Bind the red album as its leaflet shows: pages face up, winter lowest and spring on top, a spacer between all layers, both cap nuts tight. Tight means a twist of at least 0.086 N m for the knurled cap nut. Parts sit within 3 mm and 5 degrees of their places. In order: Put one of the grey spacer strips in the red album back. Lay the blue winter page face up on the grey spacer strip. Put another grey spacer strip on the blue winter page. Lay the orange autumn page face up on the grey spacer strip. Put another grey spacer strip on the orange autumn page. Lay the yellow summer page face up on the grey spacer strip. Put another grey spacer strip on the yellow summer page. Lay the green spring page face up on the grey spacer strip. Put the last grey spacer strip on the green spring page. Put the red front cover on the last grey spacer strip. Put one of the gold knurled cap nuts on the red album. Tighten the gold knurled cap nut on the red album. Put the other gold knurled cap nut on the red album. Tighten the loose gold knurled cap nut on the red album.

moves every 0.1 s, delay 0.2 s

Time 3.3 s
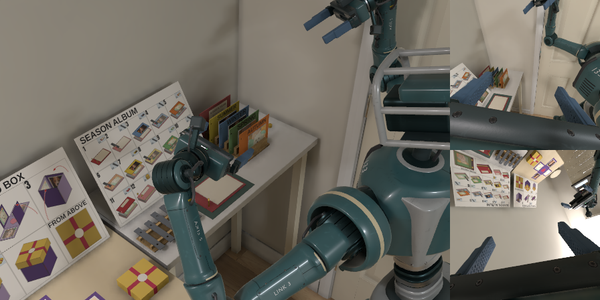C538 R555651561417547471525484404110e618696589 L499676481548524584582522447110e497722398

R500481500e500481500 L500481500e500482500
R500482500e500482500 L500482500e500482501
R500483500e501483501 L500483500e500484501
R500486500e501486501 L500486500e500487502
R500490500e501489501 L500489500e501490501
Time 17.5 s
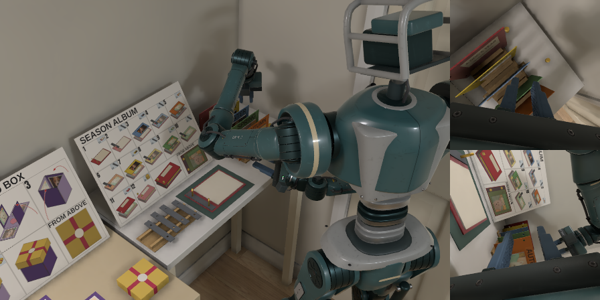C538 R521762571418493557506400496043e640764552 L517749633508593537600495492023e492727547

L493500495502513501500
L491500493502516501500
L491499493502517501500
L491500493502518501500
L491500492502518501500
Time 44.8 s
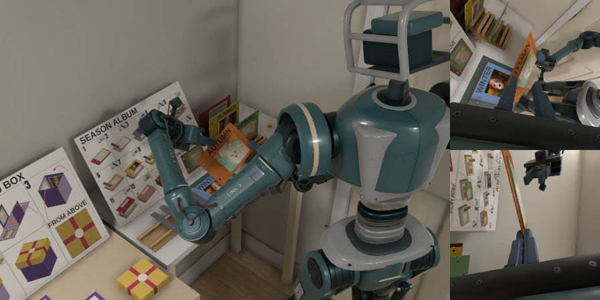C538 R516749571420442514535435433001e627748575 L486737554563564543575463445028e482732469

R495518503485504492500e505510489 L489515491494483504500
R495518503485504491500e505510488 L489515491494484504500
R496518503485505491500e505509487 L488515492494484504500
R496518503484505491500 L489515492494484504500
R496518502484504491500 L489515491494484505500
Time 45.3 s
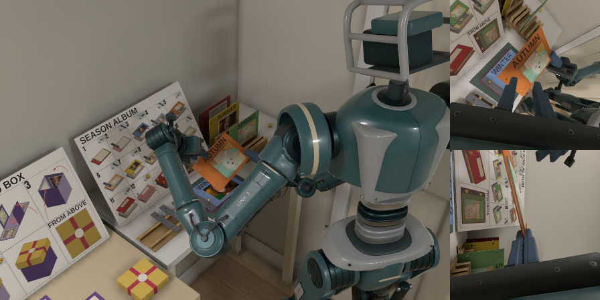C538 R514759573414463535518413453001e630753569 L480745549543573553590465475028e490736461

R497518501485504492500 L488515490495484505500
R497519501485504492500 L488515490495483504500
R497517501486503492500 L488515490494483504500
R497515501488503493500 L489515490494484504500
R498509501492502496500 L489515490494484504500
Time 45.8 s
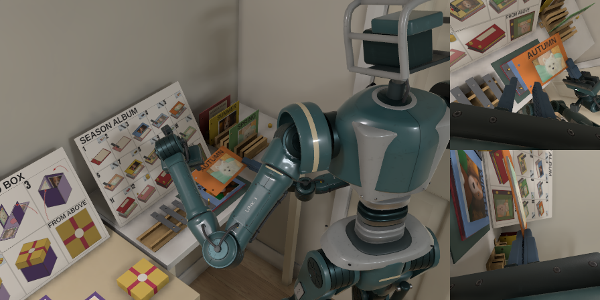C538 R512769574413490549500402480001e631758562 L474753544519582555596472508028e497738455

L488515489494484504500
L488514489494484504500
L489515489494484504500
L489515489495483504500
L489514489495483504500
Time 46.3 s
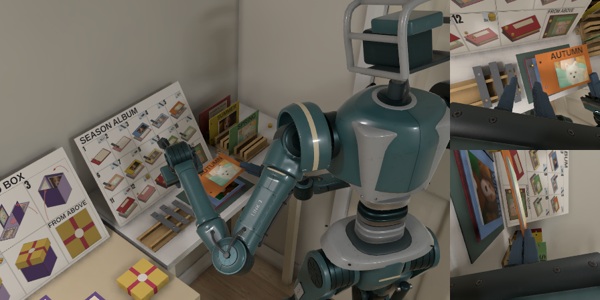C538 R511773574414502552493401492001e631759559 L467761538497588547590482539028e503739451

L489514488494484504500
L489514488494484504500
L490513489495485504500
L492511490495486504500
L495506494497492502500
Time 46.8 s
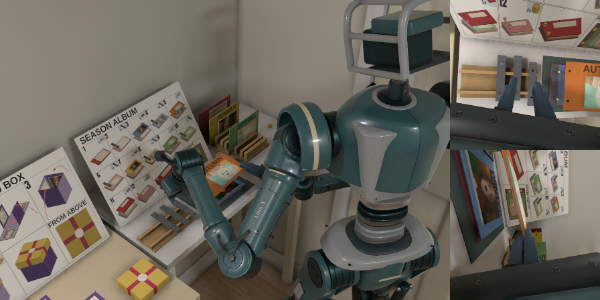C538 R511773575414502552493401492001e631759559 L461769532477591534575494566028e506740450

hold
hold
L500500500
R500500499 L499502500
R496502495500500499500 L495508497
R492505491500499499500 L491515493
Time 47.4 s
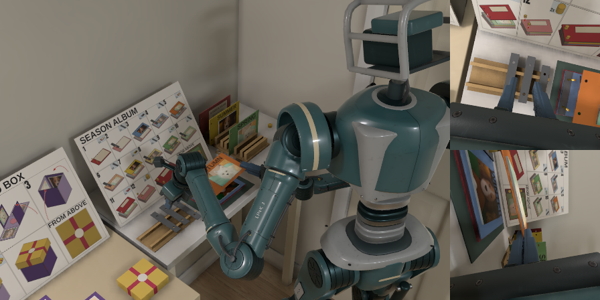C538 R511773575414502552493401492001e631759559 L459772529470592526566500575028e507741450

R493507492 L488522491
R497508496 L487524490
R500509499 L490521493
R500511500 L495516496
R500514500 L498512499
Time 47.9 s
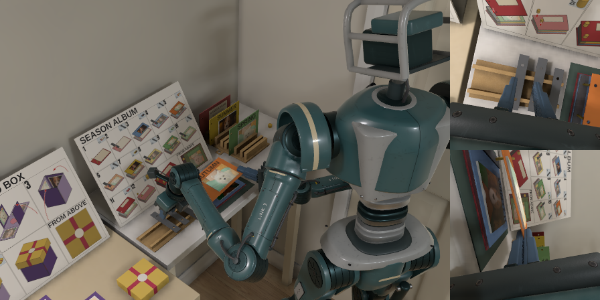C538 R508775572414502551492401492001e628759557 L454781525470592526566500575028e510742449

R500514500e496497504 L500510500
R500509500 L500507500
hold
hold
hold
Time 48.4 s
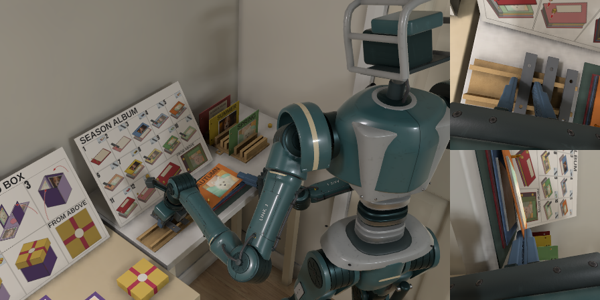C538 R509782572414502551492401492001e626758557 L453787524470592526566500575028e512743449

R500500500500500499512 L500500500500500500485
hold
hold
hold
hold
L500500500500500500492
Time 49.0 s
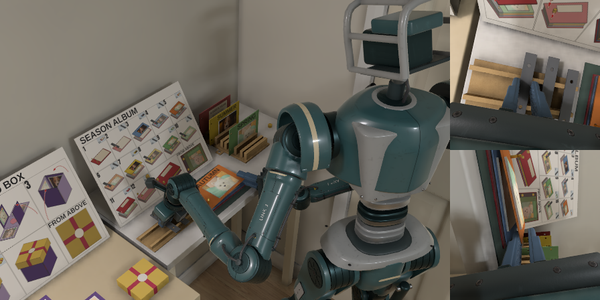C538 R508781572414503551491401492013e626758557 L453787524470592526566500575019e512743449

R503500498 L500495500
R509500495 L501486500
R513500493 L506480505
R514499492 L516480515
R513500492 L525485524501500499500
R512500492 L531493529502500498500
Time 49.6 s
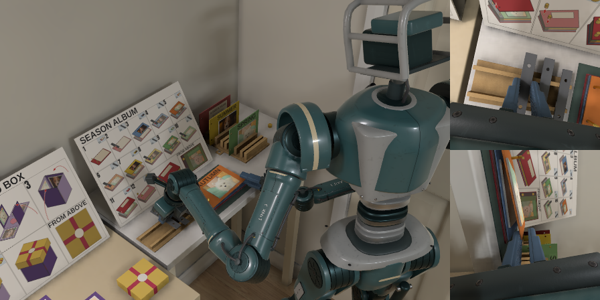C538 R512781570414503551491401492013e630759557 L454782525470592526566500575019e511742449

R509500494 L534499531503500497500
L533500530503500497500
R501500500 L528500526
L520500519501501499500
L513500511501501499500
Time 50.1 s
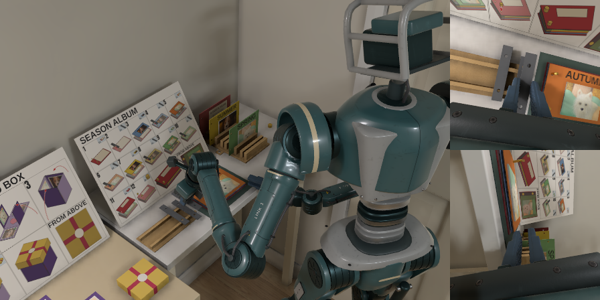C538 R517781567414503551491401492013e635761556 L468778539473592529566495575019e508747456

L505500504
hold
hold
L503502506
L506504512
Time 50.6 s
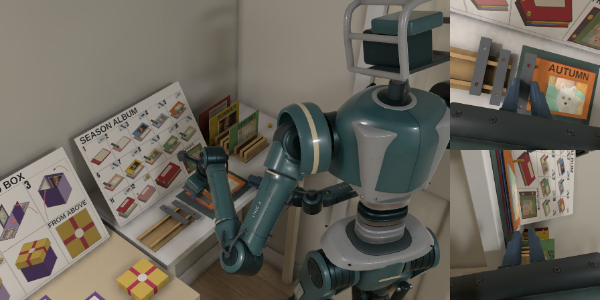C538 R517781567414503551491401492013e635761557 L476778546474592531566493575019e508749460

L506504511
L503505507
L501506503
L500506501
L501508500
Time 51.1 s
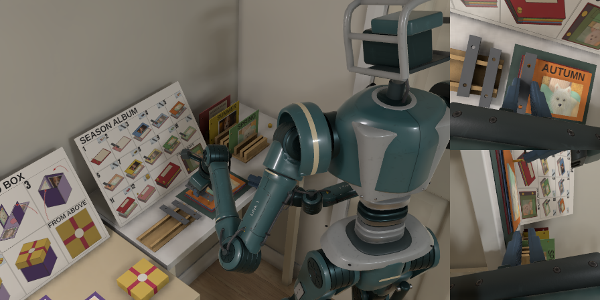C538 R517781567414503551491401492013e635761557 L478780550474592531566493575019e507751463

L501509500
L500511500
L499512500
L500507500
hold
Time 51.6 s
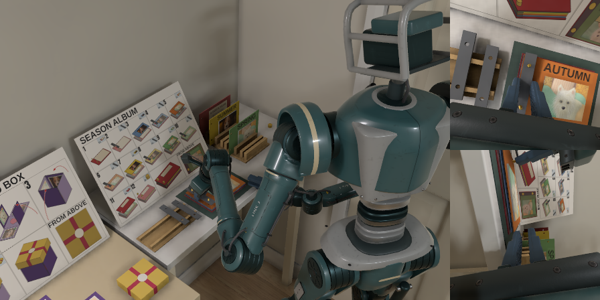C538 R517781567414503551491401492013e635761557 L478785550475592531566493575019e508751463

R500500500 L500502499
hold
L500502499500500500510
L500502500500500500509
hold
hold
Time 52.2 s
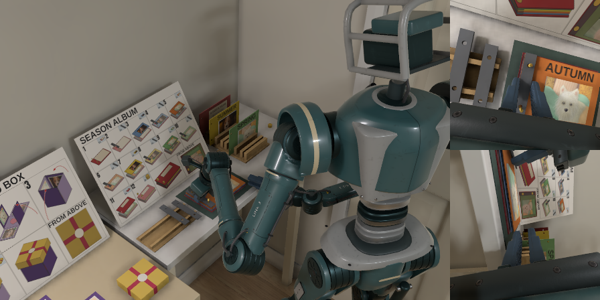C538 R517781567414503551491401492013e635761557 L478786551474591532566493574025e509751462

L500499500
L500494500
L500487500
L501478501
L502471504500502500494
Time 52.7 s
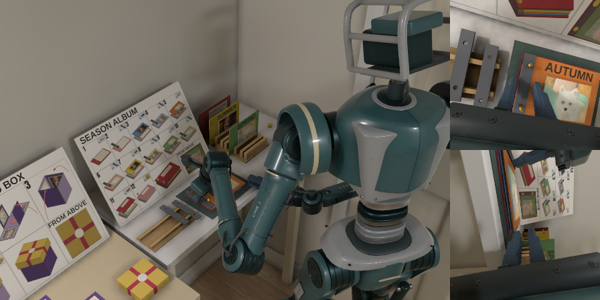C538 R517781567414503551491401492013e635761557 L478785550474591531566493575028e509751462

L506472513500508500500
L510476522500514501500
L513479527500517501500
L514479528500518501500
L514480528500518501500
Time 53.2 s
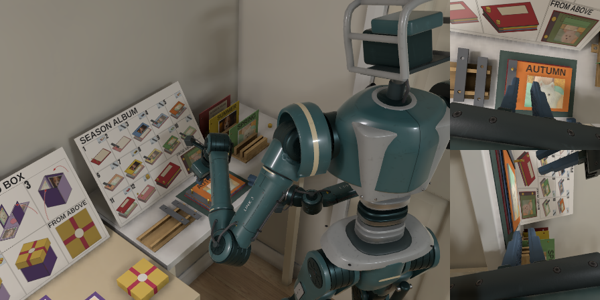C538 R517781567414503551491401492013e635761557 L481771557478591535576494564022e500750468

L514480528500518501500
L514481528500518501500
L513482528501517500500e485494531
L512483529501517500500e488495532
L511484530501518501500e489493533
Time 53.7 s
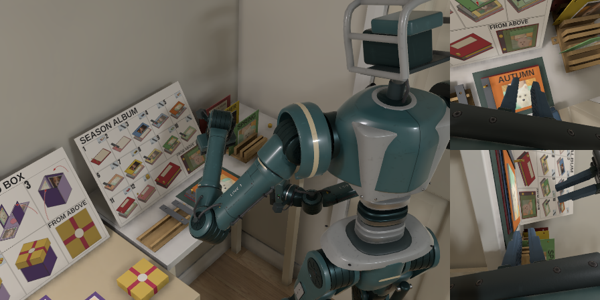C538 R517781567414503551491401492013e635761557 L489761573489591540594496535022e488745483

L510486531501518501500
L509488532500518500500
L507490533500517501500
L506491534501517501500
L505493535501518500500
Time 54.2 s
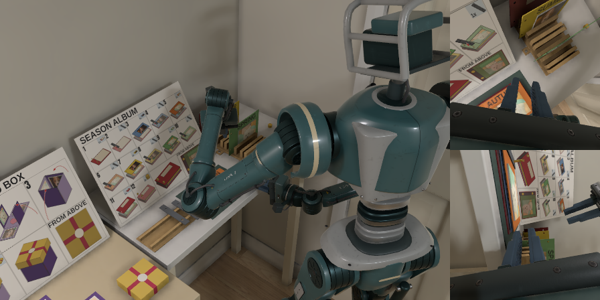C538 R517781567414503551491401492013e635761557 L494753590502591542600496502022e482741502

L504495535501518500500e504495534
L503497537501517501500
L502498537501517501500
L501498537501517501500
L501499537501517501500
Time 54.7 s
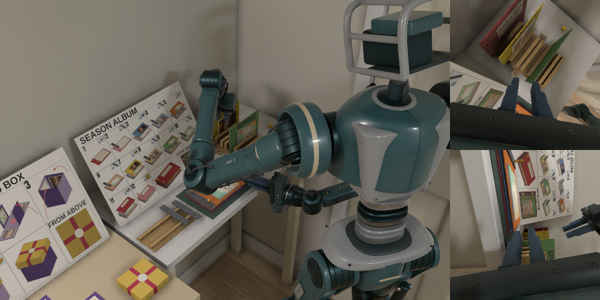C538 R517781567414503551491401492013e635761557 L497750610515591539595498469022e482737521

L502499538501517501500
L502499536501517501500
L501499529501514501500
L500499522501511501500
L500500512
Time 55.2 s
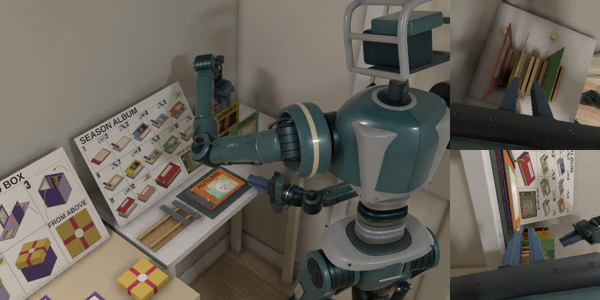C538 R517781567414503551491401492013e635761557 L498750629526591533580499440022e487729540

L500500504
L500500500500500500500
L500500500
hold
L500501501
L502507504
L504513508
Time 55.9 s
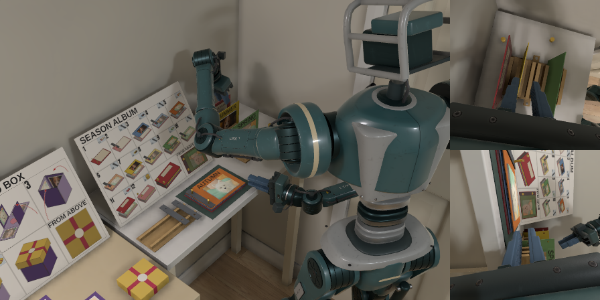C538 R517781567414503551491401492013e635761557 L498750634528591532575500434022e489725546

L506520511
L506522512e512506507
L504521509500500501500
L502519505
L500517502
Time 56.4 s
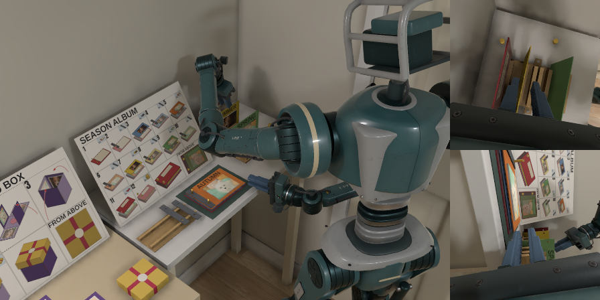C538 R517781567414503551491401492013e635761557 L500758638528591532575500434022e493727549

L500514500
L500508500
hold
hold
L500500500500500500478
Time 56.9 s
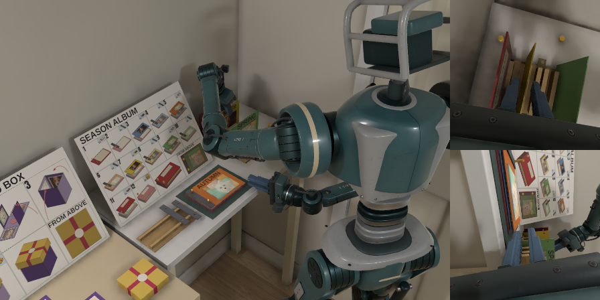C538 R517781567414503551491401492013e635761557 L500766639527591532575500434022e495729549

hold
hold
hold
hold
hold
